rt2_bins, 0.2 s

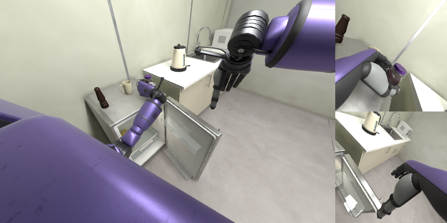R 720 47 1161, 0 0 -100, 100 0 0, 168, tips 26 -18 216, 37 182 218, 7 183 219, -22 184 213, -49 181 180. L 928 688 996, 88 41 -25, 39 -91 -12, 76, tips 26 -26 218, 37 -131 219, 7 -127 220, -22 -126 213, -48 -128 191. Camera 124 40 1509, 66 36 -66, 47 -88 -1

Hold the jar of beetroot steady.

0 128 128 128 128 128 128 0 128 128 128 128 128 128 128 128 128 128 128 128 128 128 128 128 128 128 128 128 128 174 129 111 126 128 137 126 128 129 127 128 128 128 128 128 128
